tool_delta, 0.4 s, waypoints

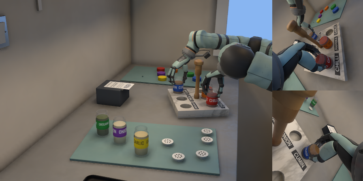R 181 448 1327, 0 100 0, -94 0 -35, 37, tips 13 13 105, 20 63 105, 5 63 106. L 299 447 1174, 0 100 0, 68 0 -73, 37, tips 13 -15 104, 20 -64 105, 6 -65 105. Base. Camera 530, 0 35 94, 100 1 0

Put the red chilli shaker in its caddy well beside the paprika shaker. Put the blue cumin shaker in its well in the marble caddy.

R500500498500500501502t500499500i500501500m500501500 L499500498500500501502t500501500i500499500m500499500 B500500500
